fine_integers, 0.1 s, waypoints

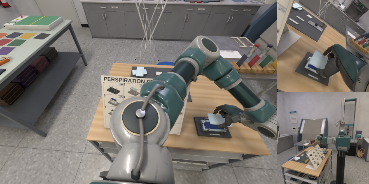R -324 -378 102, 13 -2 -99, 0 -100 2, 34, tips 15 14 124, 15 80 125, 6 45 63, -10 42 56, -22 42 51. Base. Head -86 50. Camera 52 -82 641, 5 -64 -77, -100 -7 0
-32386,-37776,10152,31109,-41,1958,3399,1469,1356,12435,1464,8032,12529,648,4479,6291,-1009,4233,5623,-2181,4179,5096,0,0,0,-14981,8739

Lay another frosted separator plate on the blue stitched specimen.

-32471,-37776,8991,31081,-34,2041,1873,1633,3903,11937,1739,5440,12037,650,4487,6293,-1062,4182,5674,-2114,4098,5153,-15,24,2,-14956,8740
